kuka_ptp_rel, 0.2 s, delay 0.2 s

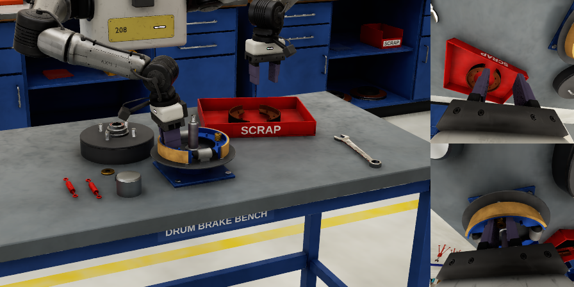R joints 88 25 -102 80 96 -71 -36, 600 -100 88, 0 14 -99, -100 0 0, 17. L joints 116 42 -122 110 103 -71 61, 492 208 189, 0 0 -100, -1 -100 0, 46. Torso joints 311. Base. Camera 2049 -641 682, -85 39 -36, 41 91 1

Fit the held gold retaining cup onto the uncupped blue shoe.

R: GRIP(29.7)
